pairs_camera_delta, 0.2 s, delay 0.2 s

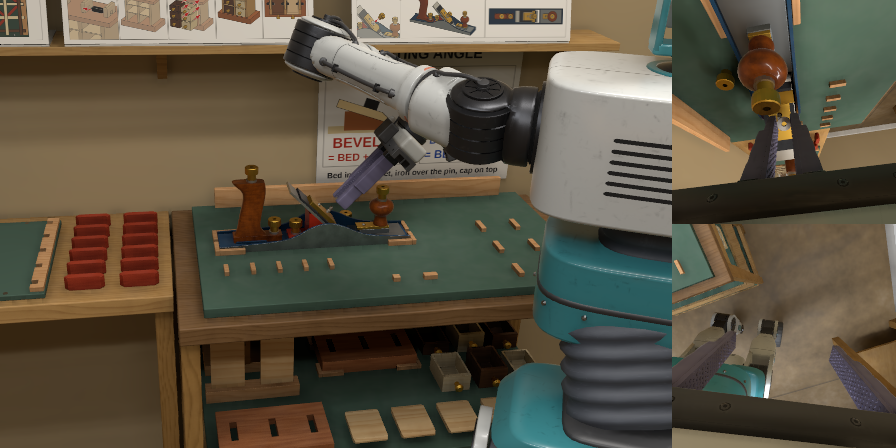R 667 -98 1173, -4 91 42, 96 15 -23, 128. L 13 -47 1474, -71 69 16, 19 41 -89, 18. Base. Camera 682, 4 -91 -42

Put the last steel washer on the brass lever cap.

R: position x=+0 y=+0 z=+0 | L: position x=-5 y=+3 z=+9 rotation rx=+0.5 ry=-0.4 rz=+1.3 grip=-18 | base forward=+0 left=+0 turn_left=+0.0
